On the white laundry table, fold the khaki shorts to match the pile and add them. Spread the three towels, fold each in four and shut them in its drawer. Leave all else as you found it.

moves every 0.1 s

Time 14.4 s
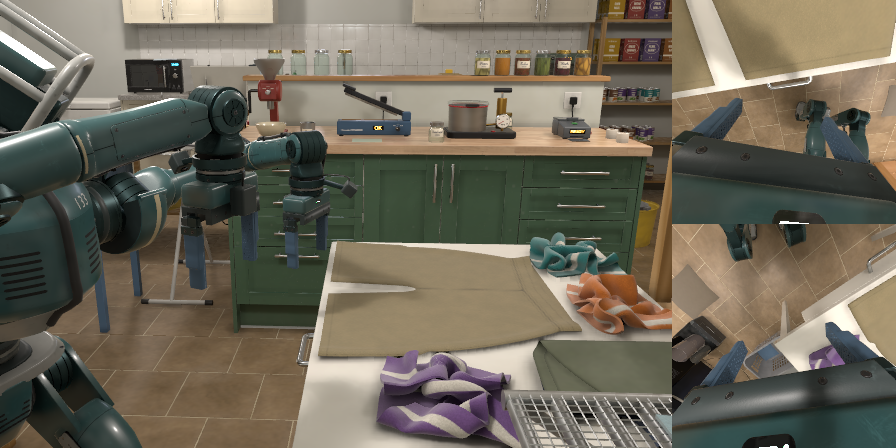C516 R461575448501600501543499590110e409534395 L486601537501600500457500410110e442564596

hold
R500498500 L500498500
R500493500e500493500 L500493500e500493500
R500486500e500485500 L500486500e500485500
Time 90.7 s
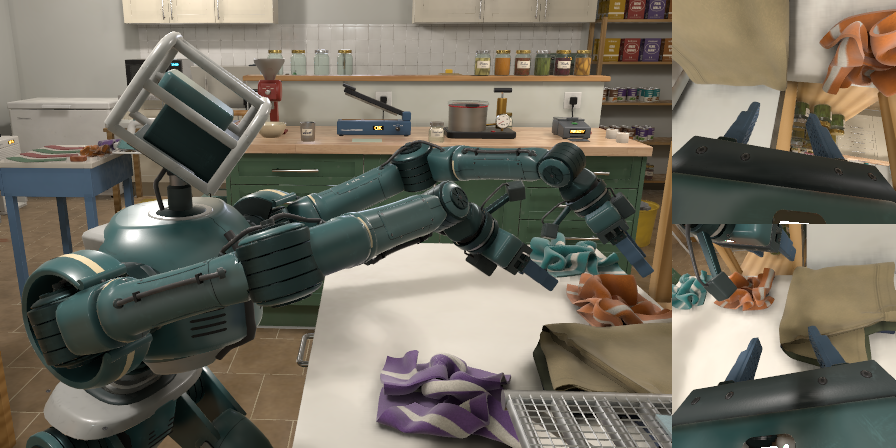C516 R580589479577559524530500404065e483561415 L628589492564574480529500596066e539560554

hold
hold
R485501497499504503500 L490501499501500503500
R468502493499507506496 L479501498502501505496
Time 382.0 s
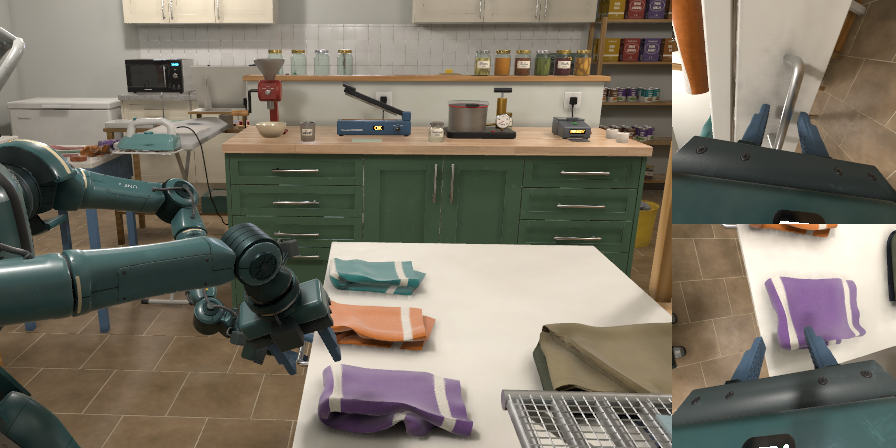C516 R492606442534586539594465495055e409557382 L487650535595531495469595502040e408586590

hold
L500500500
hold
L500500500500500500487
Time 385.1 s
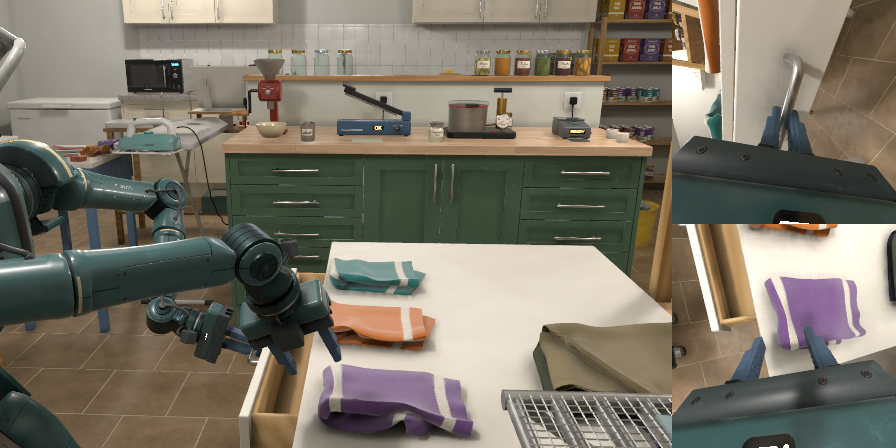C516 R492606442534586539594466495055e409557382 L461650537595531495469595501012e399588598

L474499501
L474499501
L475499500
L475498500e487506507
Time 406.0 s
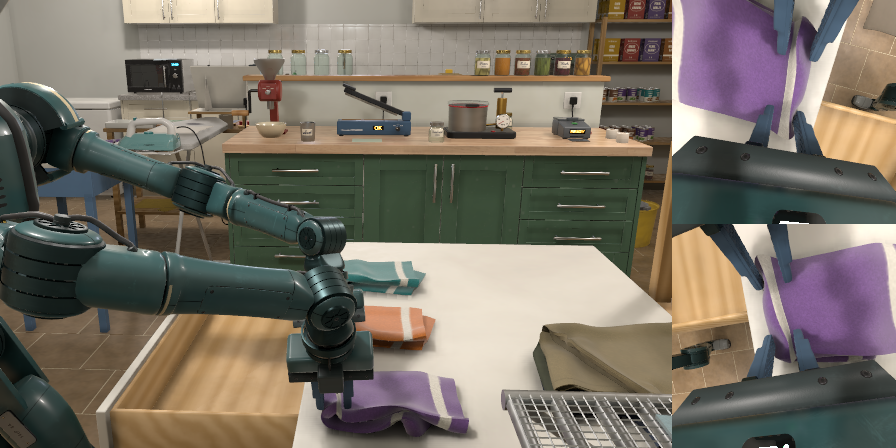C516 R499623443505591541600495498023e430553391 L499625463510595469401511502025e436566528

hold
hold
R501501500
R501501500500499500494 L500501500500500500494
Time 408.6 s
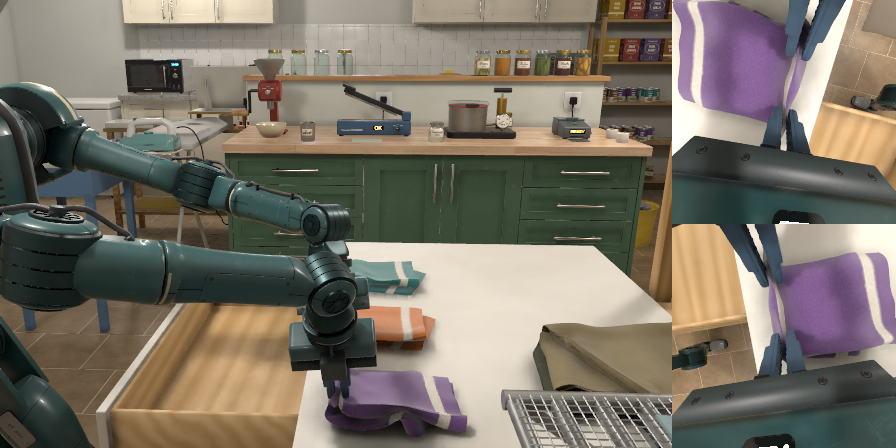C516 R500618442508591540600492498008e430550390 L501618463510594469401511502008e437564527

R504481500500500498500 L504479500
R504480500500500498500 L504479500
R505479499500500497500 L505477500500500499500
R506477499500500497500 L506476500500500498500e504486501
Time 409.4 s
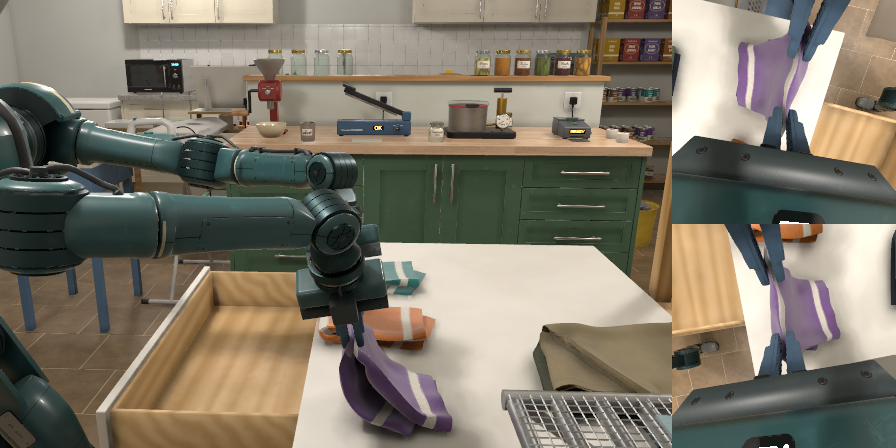C516 R506597442516590540599483498008e430541387 L506597463515594469401517502008e440553528

R507474500500500497500 L506474499500500496500
R504474501500500496500 L504475501500500496500
R501473500 L501474501
R499472500e498482498 L499472501
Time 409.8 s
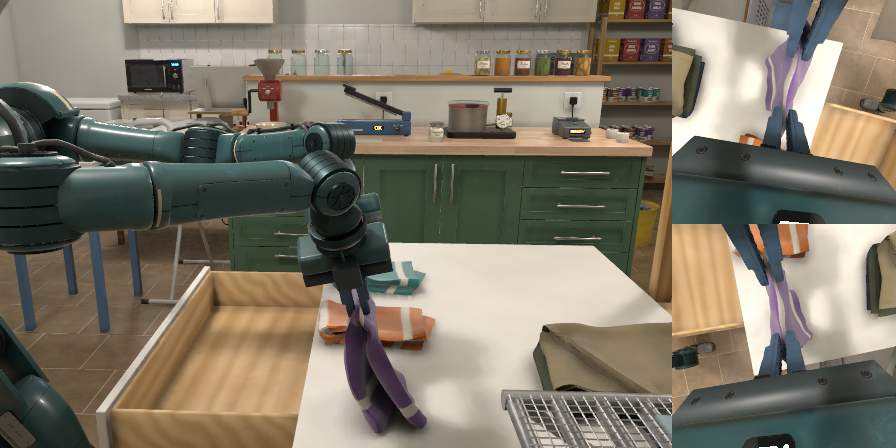C516 R507585442520589541598479498008e429535386 L507585463519593469402521502008e440548528

R497472501 L497472501
R494473502 L494473502
R493478502 L493478502
R492485503 L491485502
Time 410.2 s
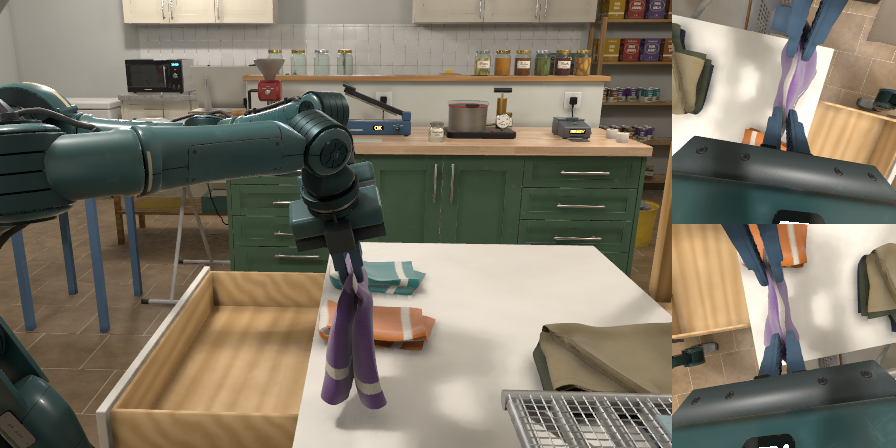C516 R505575443520589541598479498008e428528385 L505576464519593469402521502008e441543530

R488492504500500501500 L487492504500501501500
R482497505500500502500 L483496506500500502500
R476498507500500502500 L476499508500500502500
R471499509500500502500 L470500509500501502500e497505525
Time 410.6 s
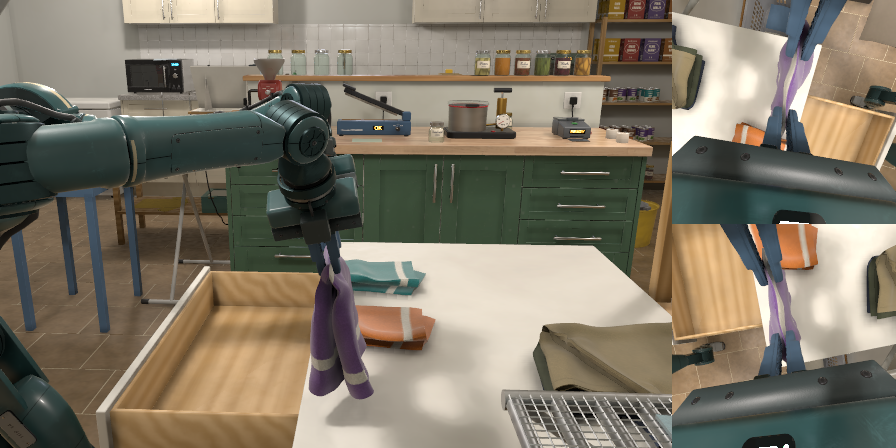C516 R495573446518590540598482497008e426526380 L496573467517593469402519502008e440544537

R467499511500499502500 L467500512500500503500e496504526
R467499512500499502500 L467499513500500503500e494506526
R470500513500500503500 L470500514500501503500e494505523
R473501514500500503500 L473501515
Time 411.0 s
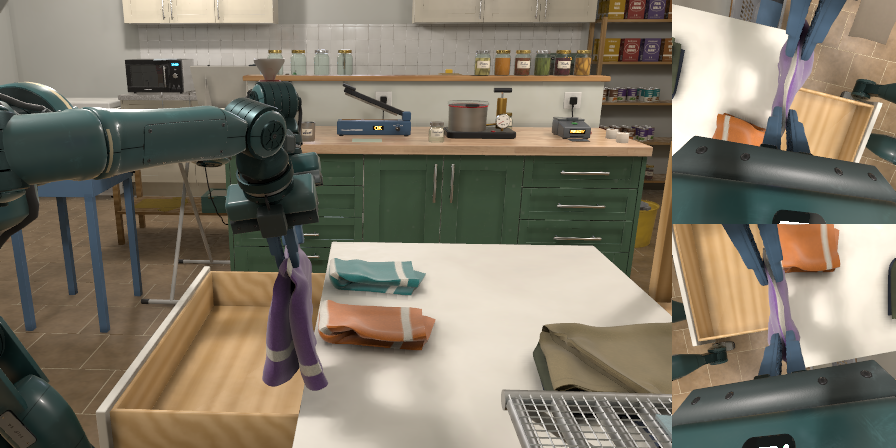C516 R481573452514590541599485498008e422523375 L482573472514594469401515502008e438546549

R477500515500500502500 L477501516500500502500
R481501517500500502500 L480501517500500502500
R483503520 L482502520500500502500
R484504523500500501500 L484504523501500502500
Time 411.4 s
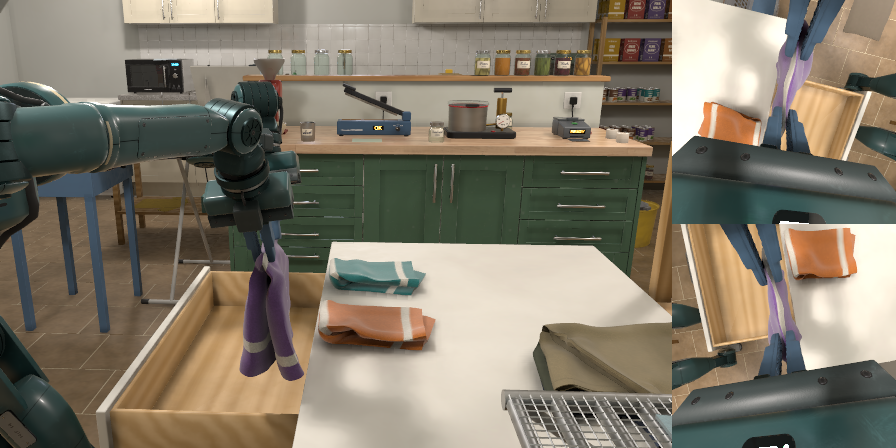C516 R473574460513591541599487498008e423521376 L473574481512594469401513502008e434549558

R485504525500500501500 L486505525
R487505526500500502500 L487505527500500502500
R489505528 L488505529
R491506527500500501500 L491506528500501502500
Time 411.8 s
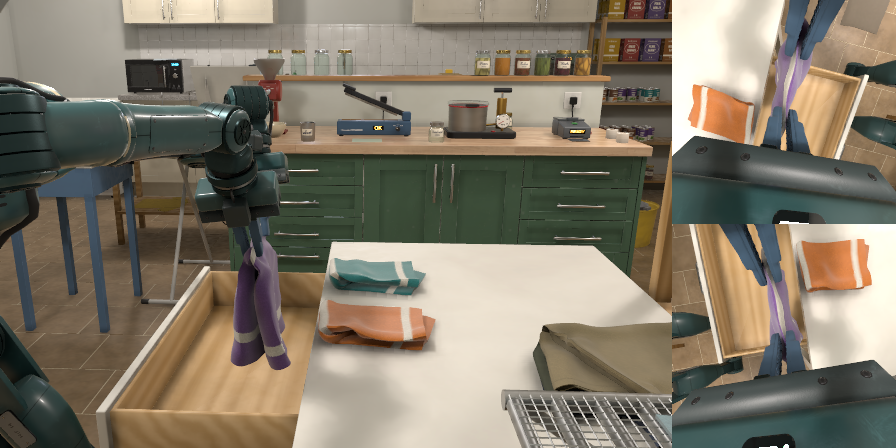C516 R468576471511591541599489498008e426521383 L468576491511594469401512502008e428551569

R494504517 L495503517
L498501505
hold
hold
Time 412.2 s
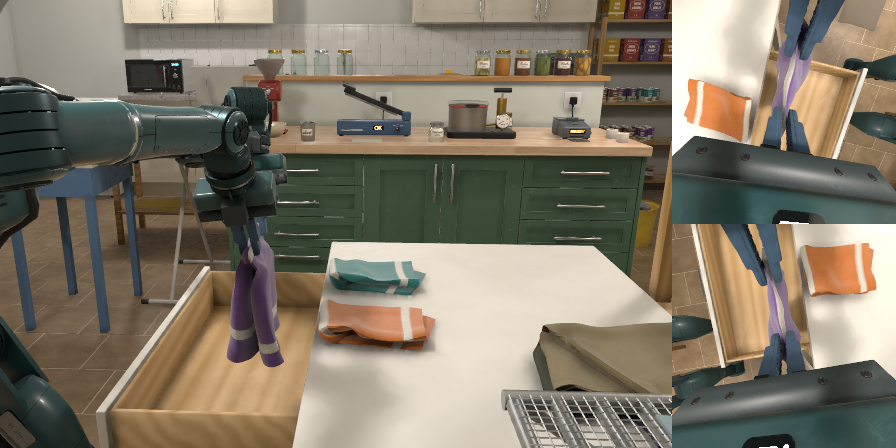C516 R467577475511591541599489498008e427521386 L467577495509595469401511502008e425551573

hold
hold
hold
hold
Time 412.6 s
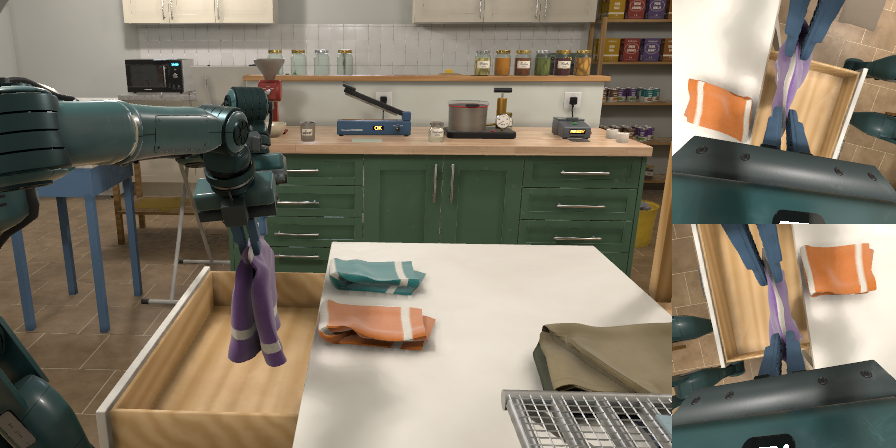C516 R467577475511591541599489498008e427521386 L467577496509595469401511502008e425551573

hold
hold
hold
hold
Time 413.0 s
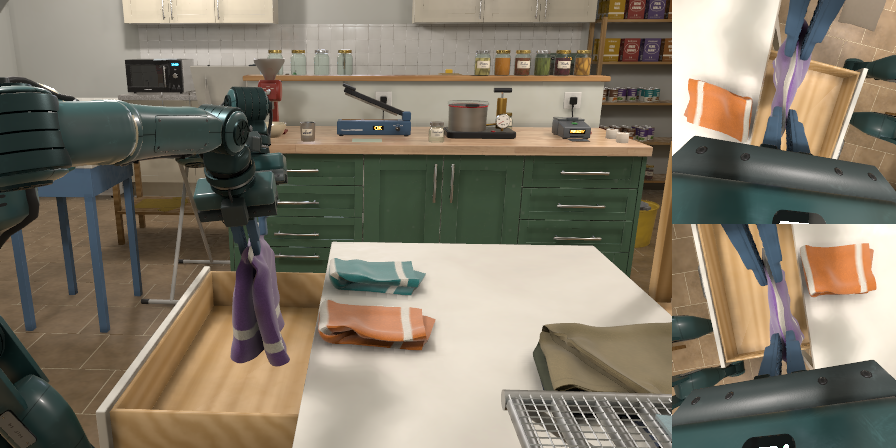C516 R467577475511591541599489498008e427521386 L467577496509595469401511502008e425551573

hold
hold
hold
hold
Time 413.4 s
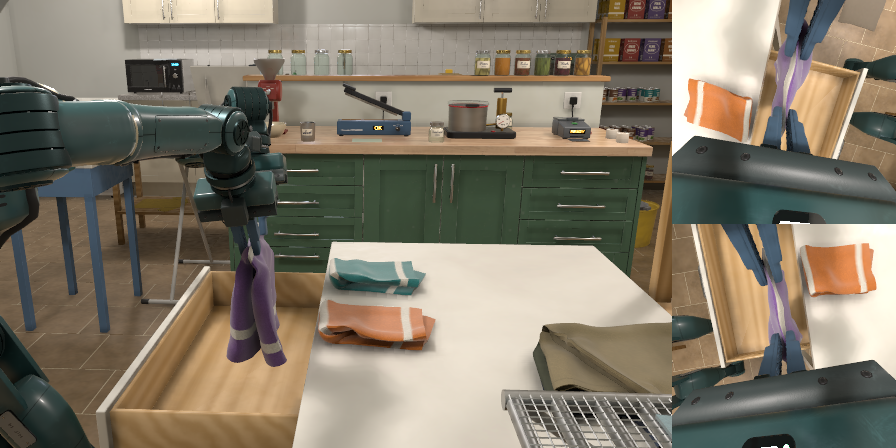C516 R467577475511591541599489498008e427521386 L467577496509595469401511502008e425551573

hold
hold
hold
hold
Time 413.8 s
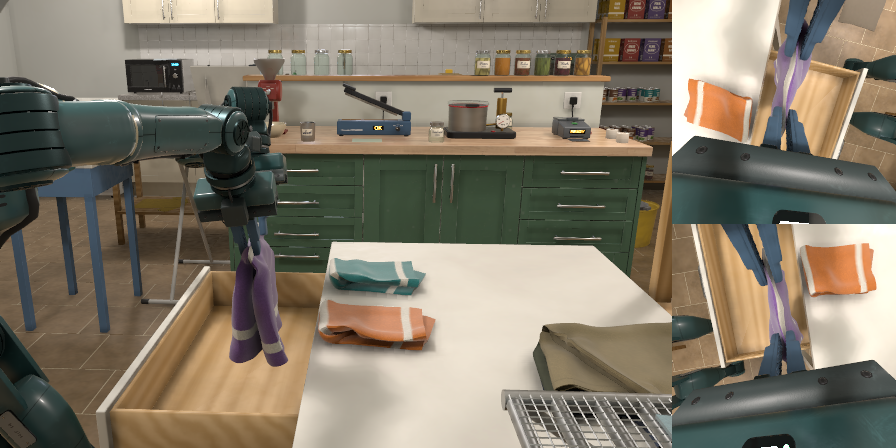C516 R467577475511591541599489498008e427521386 L467577496509595469401511502008e425551573

hold
hold
hold
hold
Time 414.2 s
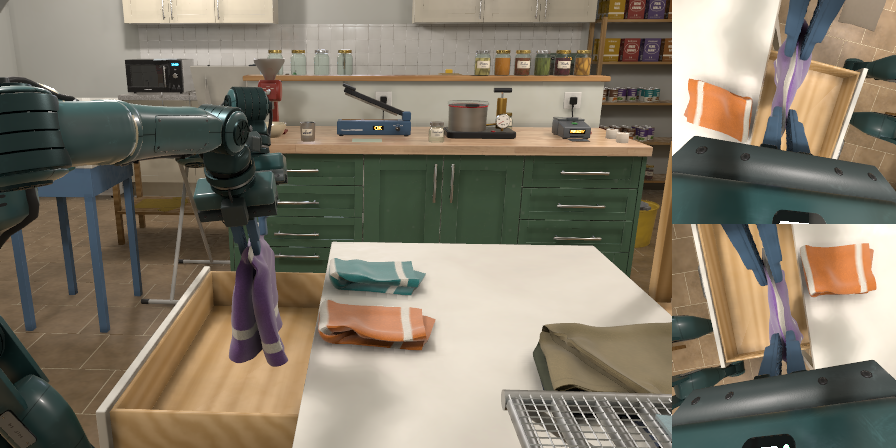C516 R467577475511591541599489498008e427521386 L467577496509595469401511502008e425551573

hold
hold
hold
hold
hold
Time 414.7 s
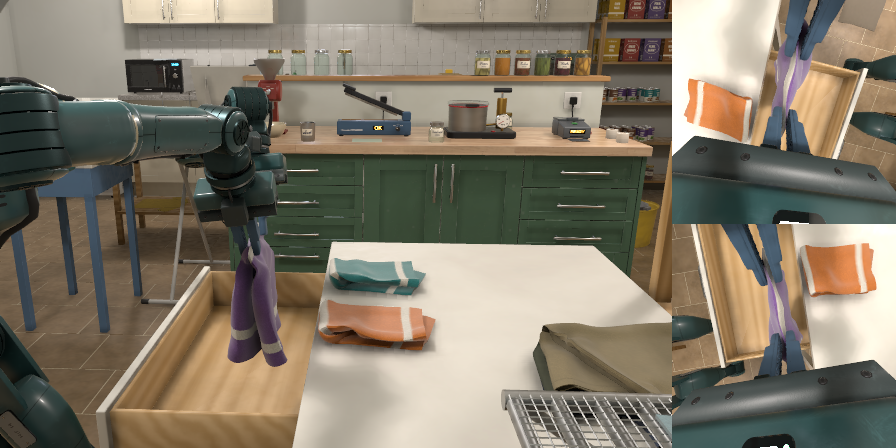C516 R467577475511591541599489498008e427521386 L467577496509595469401511502008e425551573

R500502500 L500502501
R500510501e501501502 L500510502
R500519502 L501519502
R501523502 L502523502
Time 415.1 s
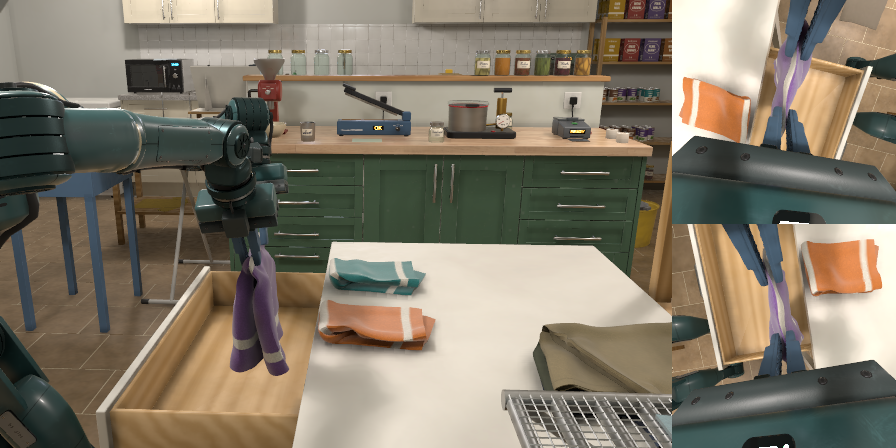C516 R467582476511591541599489498008e428522387 L467582496509595469401511502008e424553573

R502523501500500499500 L501523502
R502522502 L502522503500500499500
R502522502 L502522503
R503521502 L502522502
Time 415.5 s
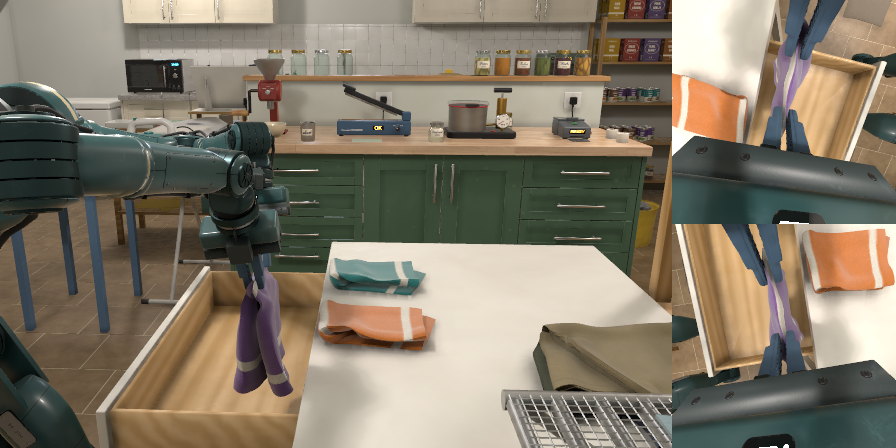C516 R468591476512591541599488498008e429527388 L468591497510594469401512502008e422558575

R503521502 L503521502
R504521502500500499500 L504521502500500499500
R504522502 L505521502e497505502
R506521502500500499500 L506521502
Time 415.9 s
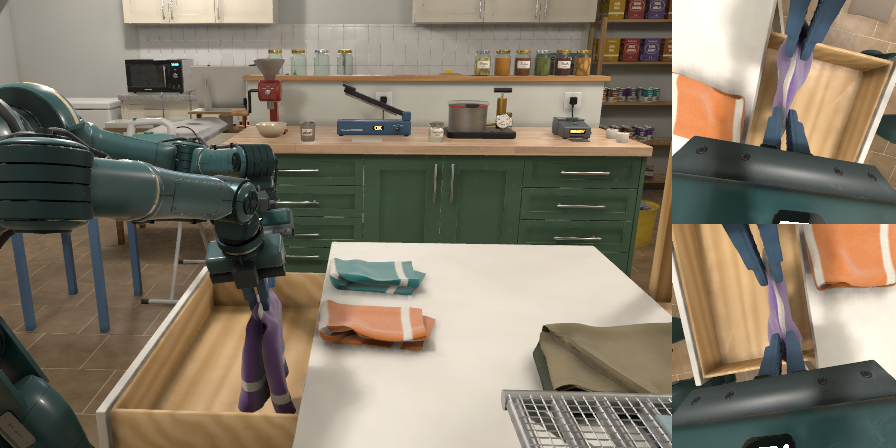C516 R470602477512591540599487498008e431532390 L470602498511594469401513502008e420561575

R507520502 L507520503500500499500
R507518501 L507518502
R508516501500500499500 L508515502
R508513501e502504507 L508513501500500499500
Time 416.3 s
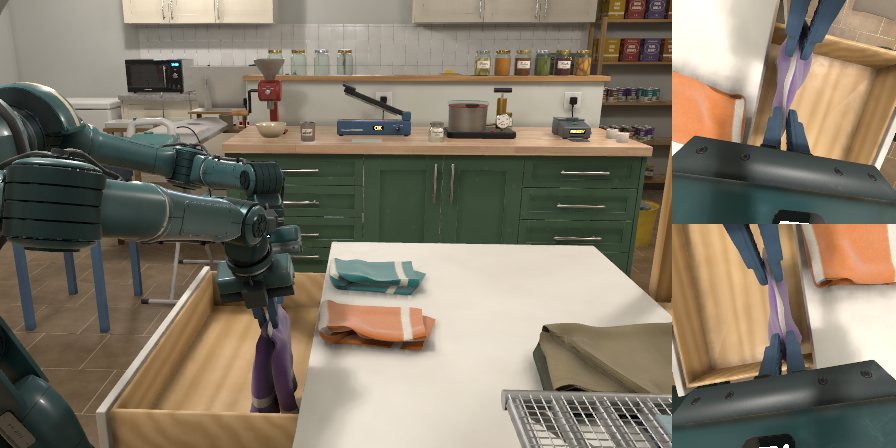C516 R473610478513590540599486498008e432537393 L474610499512594469401513502008e420564575

R508511501500500499500e502504506 L508511501
R508508501 L508509501500500499500
R508508501500500499500 L508507501
R507507501 L506507501500500499500
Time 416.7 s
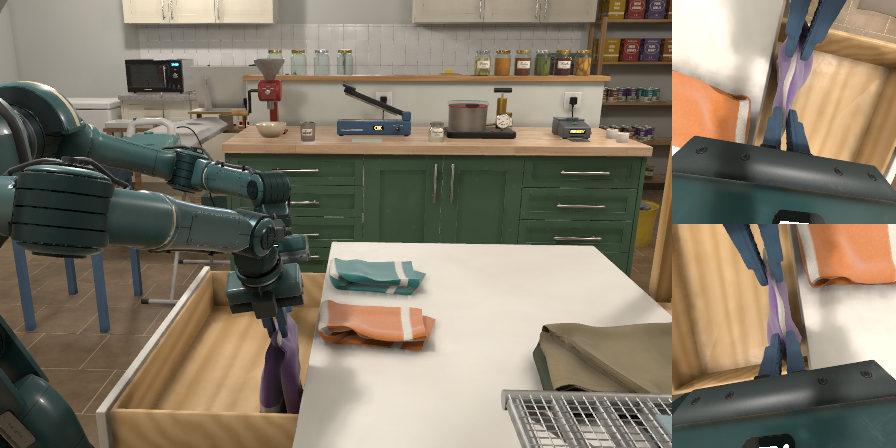C516 R477614479514590540599485498008e432540395 L477614499513594469401515502008e420565573

R504507500500500499500 L504507501
R498507500500500498500 L498507500500500498500
R493508500500500498500 L492507500
R488507499500500498500 L488508500500500498500
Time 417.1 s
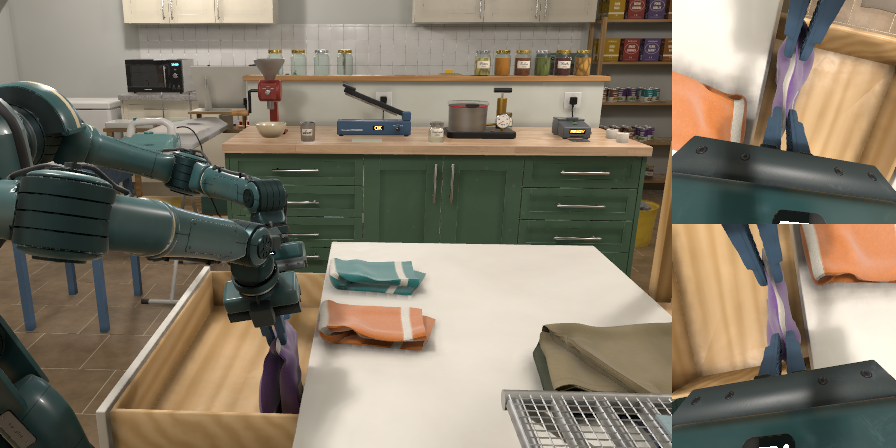C516 R475617479516590541598483498008e432541396 L475617499515594469401517502008e419567574

R485506500500500498500 L486507500500500497500
R485506500500500498500 L485506500
R486505500500500498500 L486505501500500498500
R486505500 L486505501
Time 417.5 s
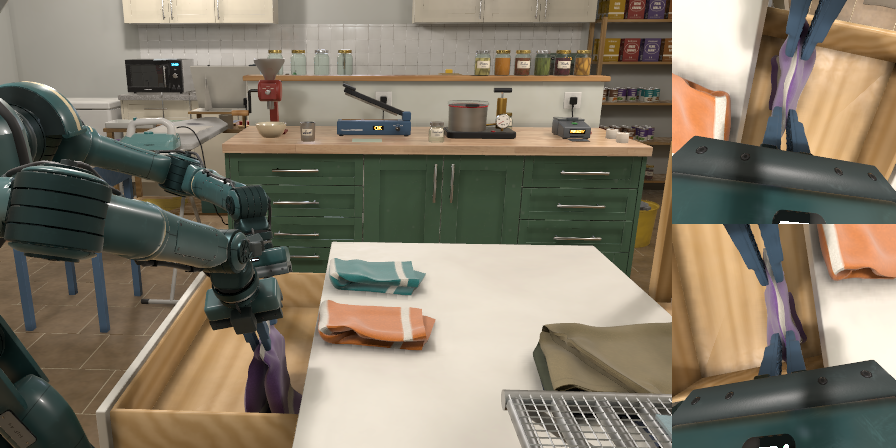C516 R469620479519589541598480498008e432540394 L469620499518593469402520502008e415568577

R486504500500500499500 L485504500499500499500
R486504500500500498500 L485504500500500498500
R486504500 L485504500500500498500
R485503500500500499500 L486503501
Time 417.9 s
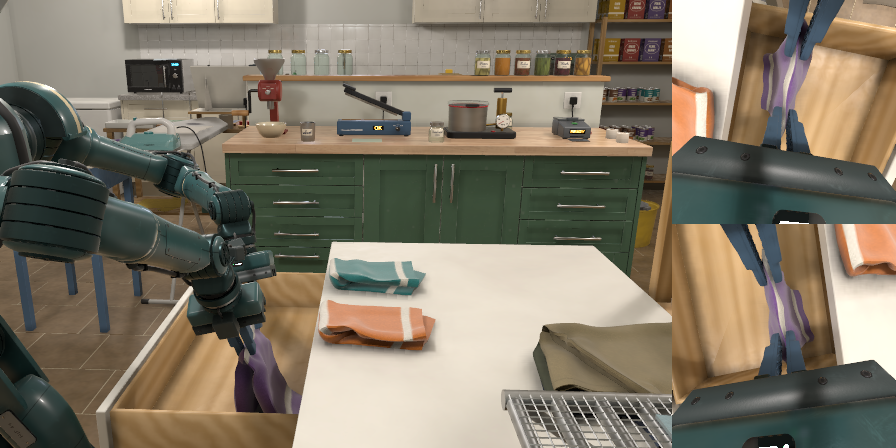C516 R462622479521589541598478498008e432540393 L462622500520593469402522502008e412569580

R485504500500500498500e500497500 L486503501500500498500
R486505500 L485505501
R486505500500500499500 L485505501
R485506500 L485506501
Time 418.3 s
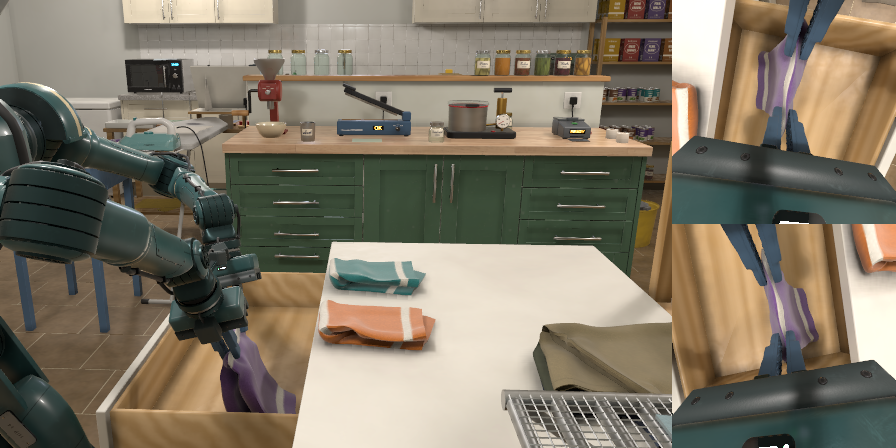C516 R456624479522589541597477498008e431540392 L456624500522592469403523502008e409570583

R485508500 L485508501
R485509501 L485509501
R485510501 L485510501
R485511500 L485511501
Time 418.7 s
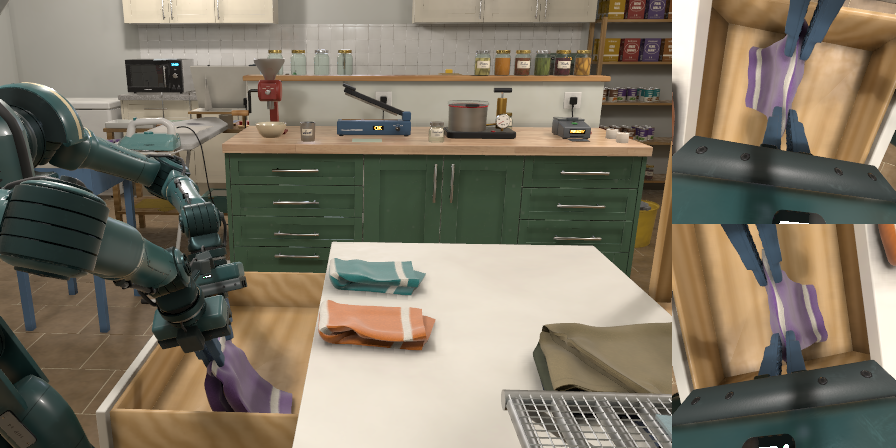C516 R449628479522589541597476498008e431543391 L449628500522593469403523502008e405571585

R485512500500500501500 L485512501
R485512501 L485512501500500501500
R486512501 L486512501
R491507500e500505503 L491507501
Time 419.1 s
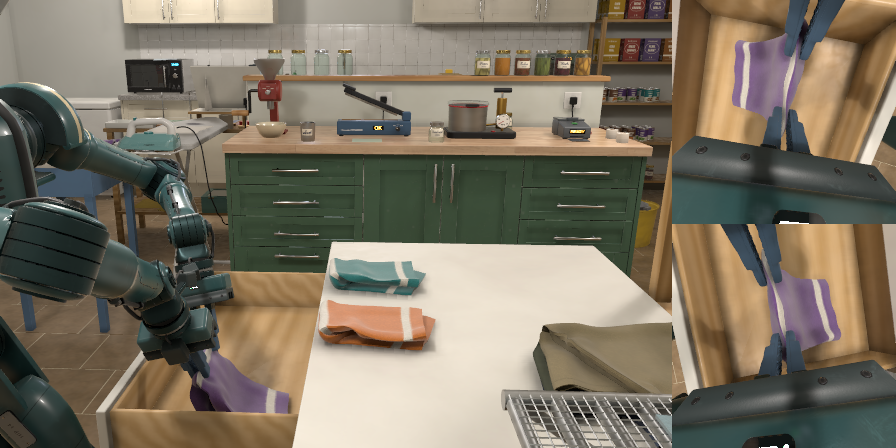C516 R443633480521589541597478498008e431549391 L443633501521593469403522502008e402573586

hold
R500500500
hold
hold
hold
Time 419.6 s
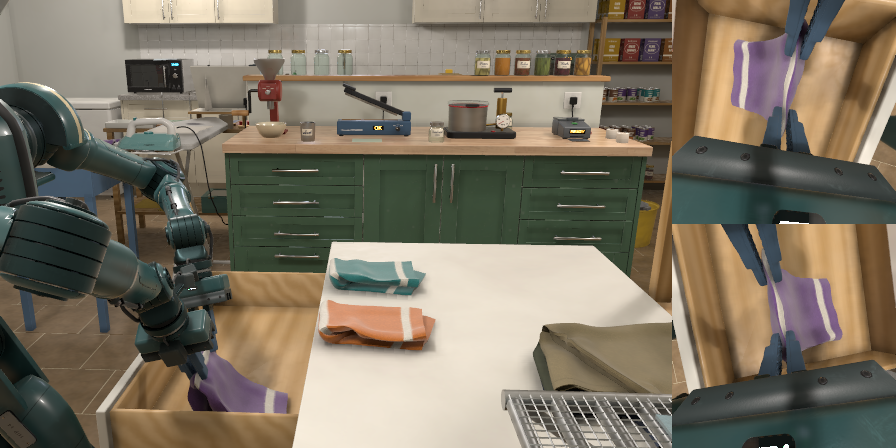C516 R442633480521589541597478498008e431549392 L443633501521593469403522502008e402573586

R496499500 L496499500
R491498500 L491499501
R489498500 L489499501
R490499501 L489498501
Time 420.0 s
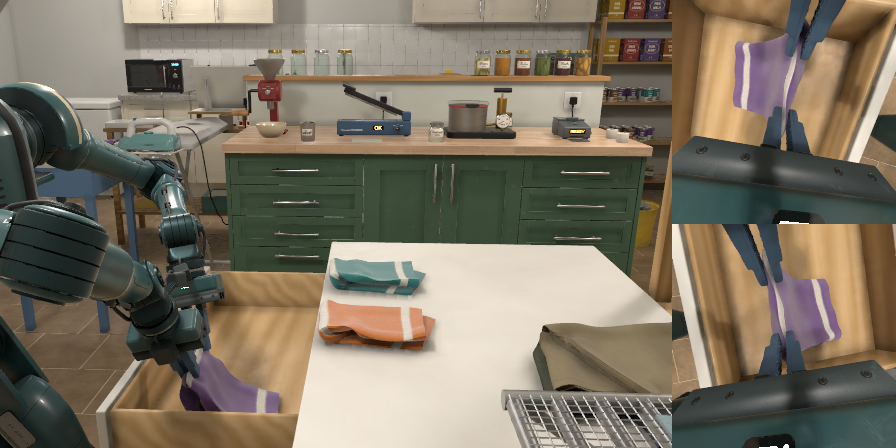C516 R439633480521589541597478498008e430550391 L440633501521593469403522502008e400573587

R490499501 L489498501
R489498500 L489499501
R489498500 L490499501
R490499500 L490498501
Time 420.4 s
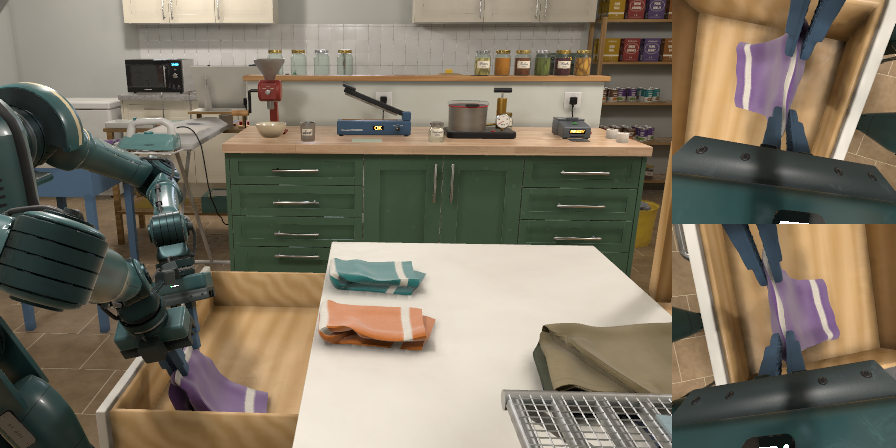C516 R434632480521589541597478498008e430551391 L434632501521593469403522502008e398573588

L494499501
R499500500 L498500500
hold
hold
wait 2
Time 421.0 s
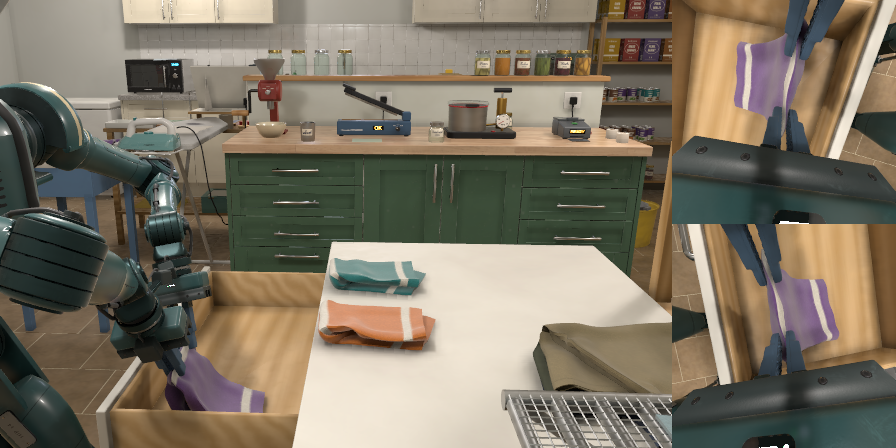C516 R433632480521589541597478498008e430552391 L433632501521593469403522502008e398573589

R505494499499500498500 L505494500500500498500
R510488499499500497500 L510488500500500497500e505493501
R512486499500500497500 L512486500500500496500
R513487499500500496500 L513487499500500496500
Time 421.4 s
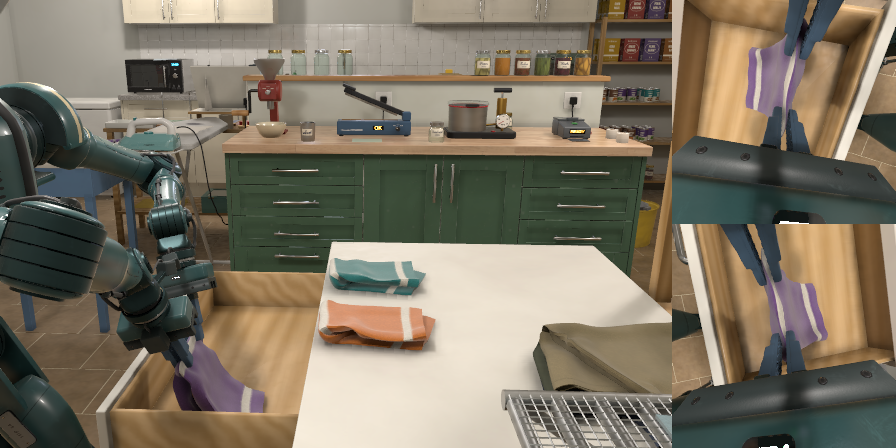C516 R437628480524588540597475498008e430548390 L437628501524592469403526502008e399571589

R513486499500500496500e501487498 L514486499500500496500
R514486499500500496500e501486499 L515485500500500496500
R515486499500500496500 L515485500500501496500
R516485499500500496500 L515486499500500496500
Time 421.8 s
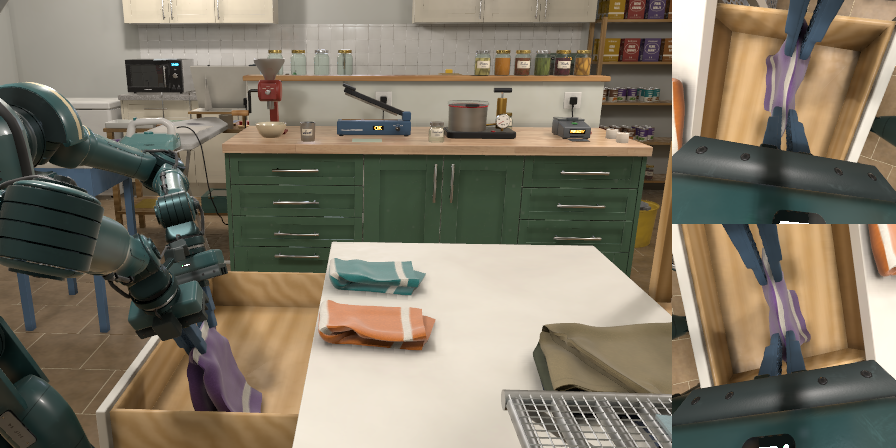C516 R444621480530587540595468498008e431543390 L444621501529590469405531502008e402569588

R517483499500500495500 L517484499500500494500
R518481499500500492500 L519481499500500492500
R519481499499500491500 L519480499499500491500
R520481499499500491500 L519481499499500491500
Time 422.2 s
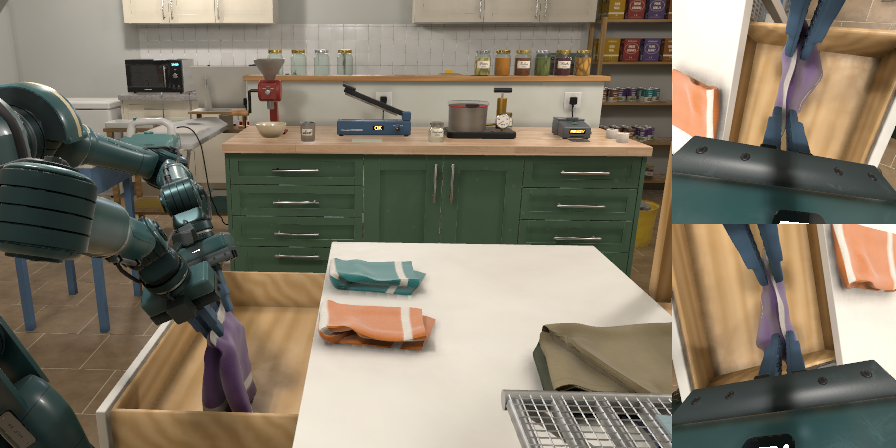C516 R452613479539583540591458499008e430538389 L452613500539586468409542502008e404567588

R521484499500500491500e499491499 L520484499500500491500
R521489499500500491500e500494500 L520489499500500491500e504499498
R520494499500500492500e500500499 L520494499500500491500
R519497499500500491500e500505499 L520497499500500491500
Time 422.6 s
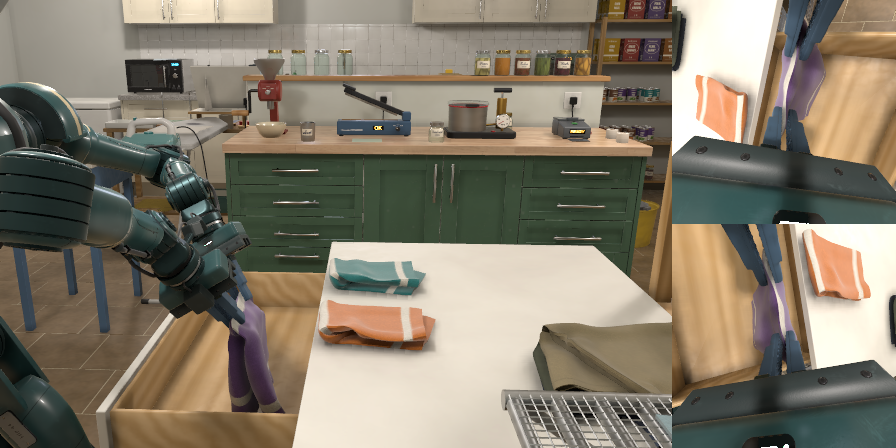C516 R461608479549578540585447499007e430536389 L461608500550581468415553502008e405566587

R519501499500500490500e501508500 L519501499500500491500
R520500499500500490500e501507500 L520500499499500490500
R519501499500500491500e501507501 L519501499499500490500
R517503499500500492500 L517503499500500491500
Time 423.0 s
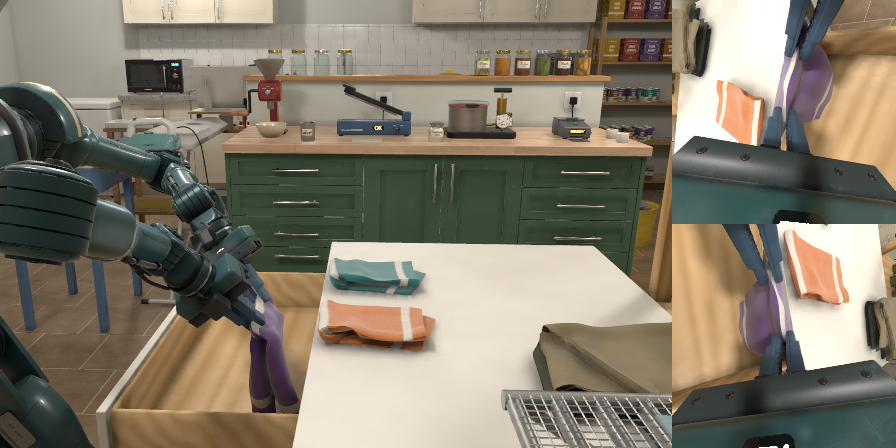C516 R468609478558571540578437499007e430539389 L468609499559574468422563502008e406568586

R511500500500500494500 L511501499500500494500
hold
R500500500
hold
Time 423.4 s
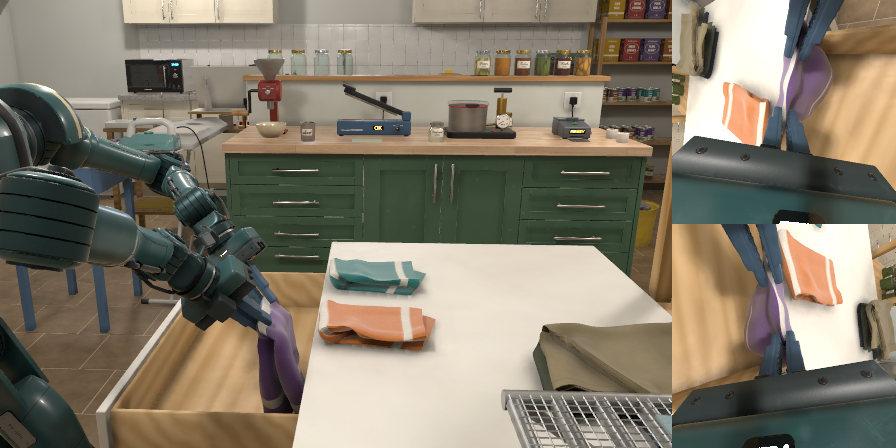C516 R471609478562568540575433499007e430540389 L471609499563571468426567502008e406570585

hold
hold
hold
hold
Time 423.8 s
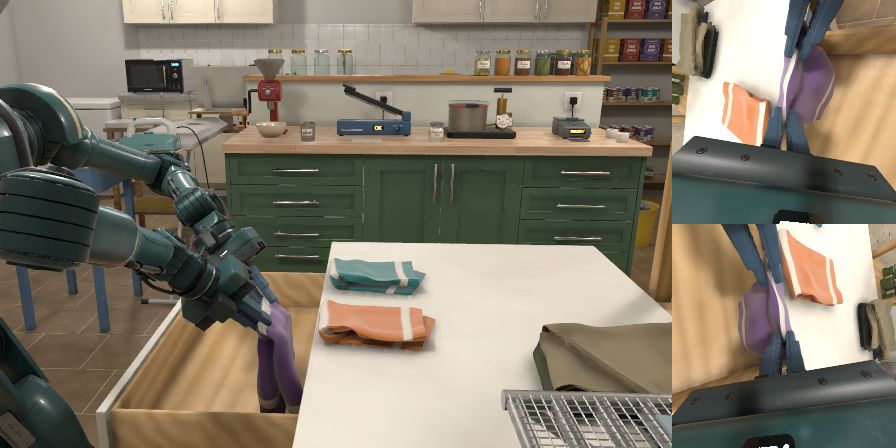C516 R471609478562568540575433499007e430541389 L471609499563571468426567502008e406570585

hold
hold
hold
hold
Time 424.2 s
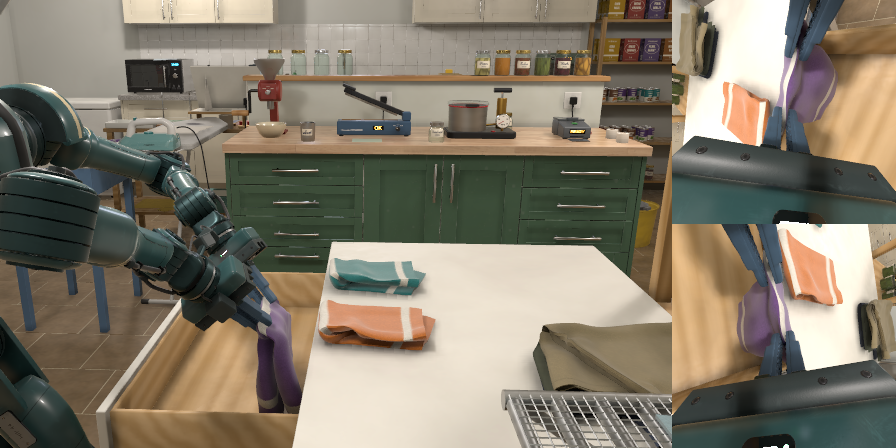C516 R471609478561568540575433499007e430541389 L471609499563571468426567502008e406570585

hold
hold
hold
hold
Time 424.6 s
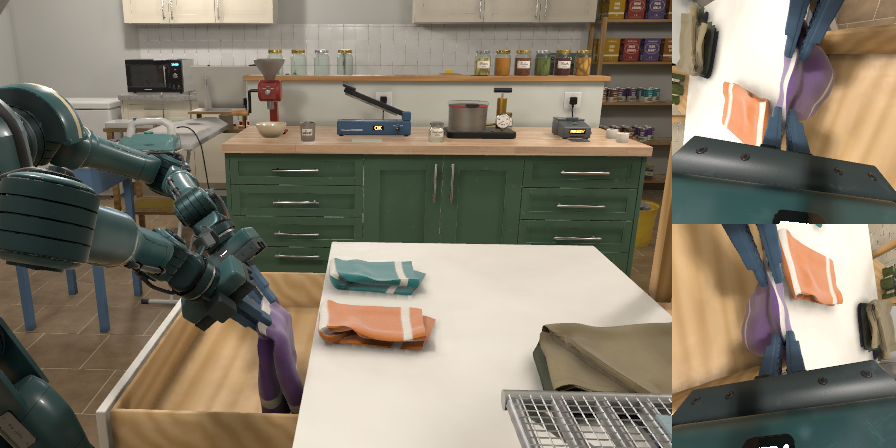C516 R471609478561568540575433499007e430541389 L471609499563571468426567502008e406570585

hold
hold
hold
hold
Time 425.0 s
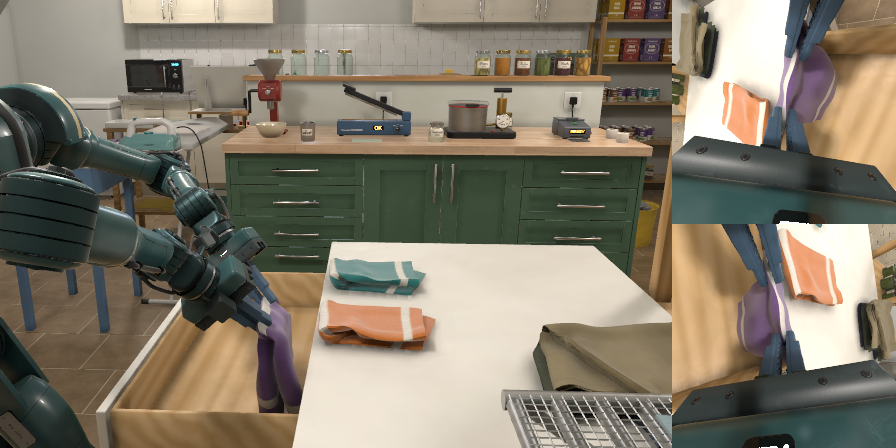C516 R471609478561568540575433499007e430541389 L471609499563571468426567502008e406570585

R505504500 L505503500
R509508500 L509507500
R508509499 L508509500
R504508499 L505509500
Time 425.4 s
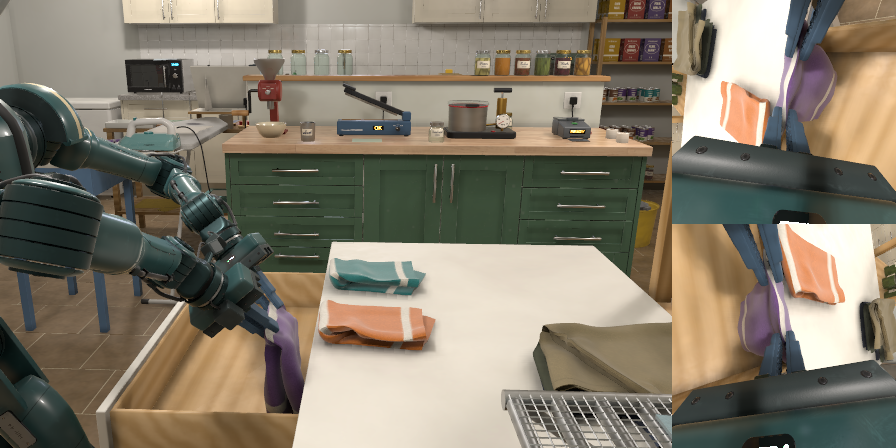C516 R474612478561568539575434499007e431542390 L474612499563571468425567502008e406571584

R501508500 L501509500
R499508501 L498509500
R496508501 L496508500
R494506500 L495506500
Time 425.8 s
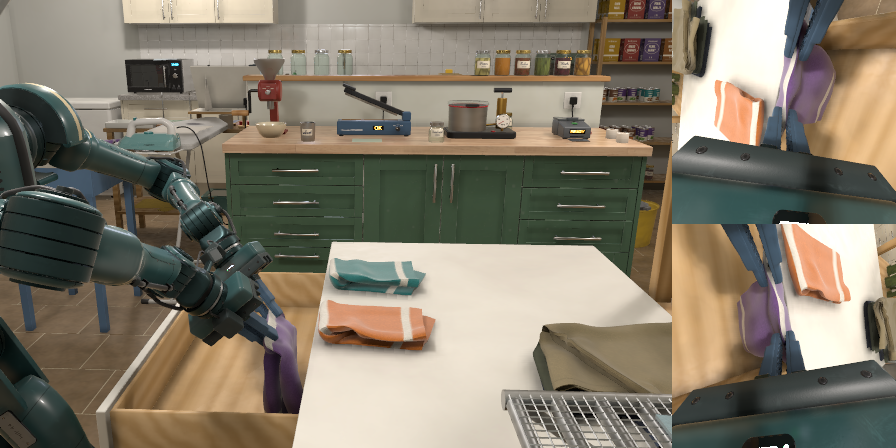C516 R473616478562568539575433499007e431545390 L473616499563571468426567502008e406572584

R491505500 L492504500
R489504500 L488504501
R486502501e500502501 L485503501
R483502501 L483502501
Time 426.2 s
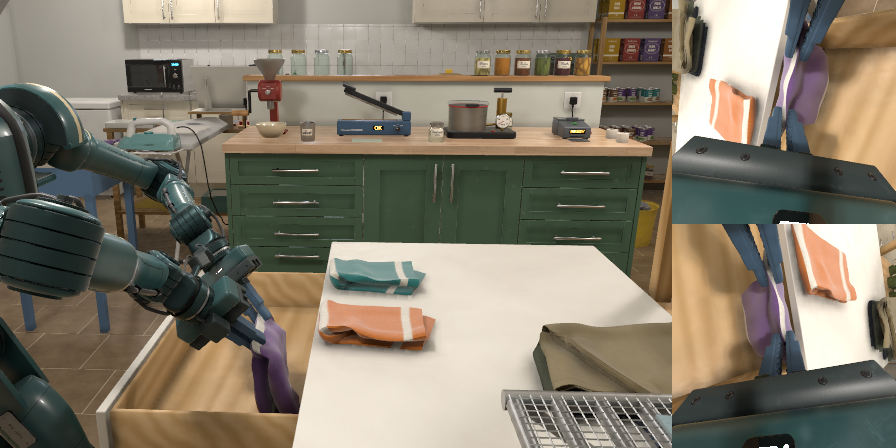C516 R467618479562568540575433499007e430547390 L468618499563571468426567502008e403573585

R482502501 L482502501
R482502501 L482502501
R484502501 L484502501
R486502501500500501500 L486502501500500501500
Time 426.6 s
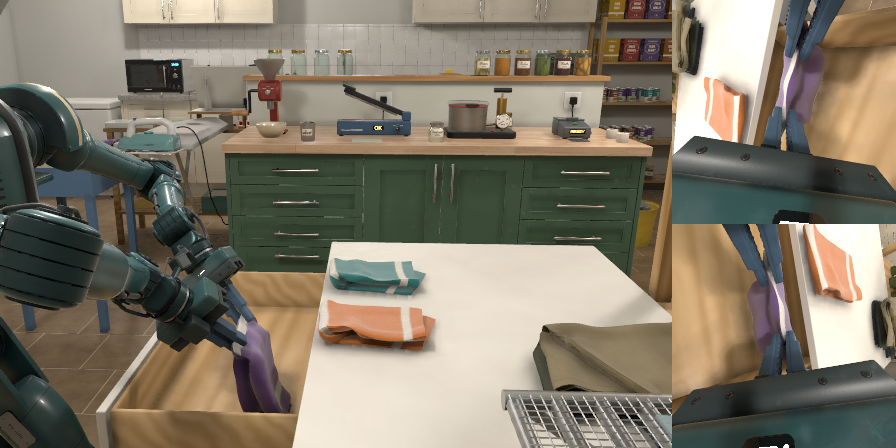C516 R460619479561568540575434499007e430550389 L460619500563571468426567502008e399574587

R487502501 L486502501
R486503501 L487502501500500501500
R487503500500500501500 L487502501
R487502500e500501502 L487503501500500501500
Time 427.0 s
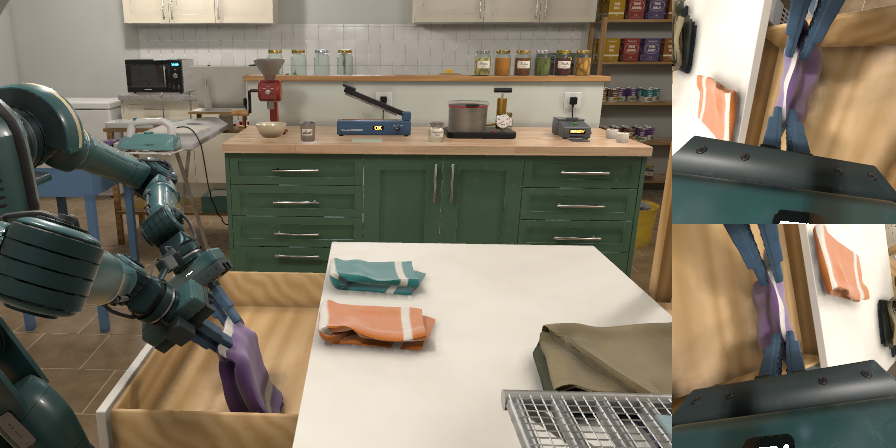C516 R454620479560570540576435499007e429552389 L454620500561572468424565502008e397574589

R488503501500501501500e501501503 L488503500
R487504501500500501500 L488504501500500501500
R487505501500500504500 L486505501500500504500
R487506500500500506500 L486506500500500507500
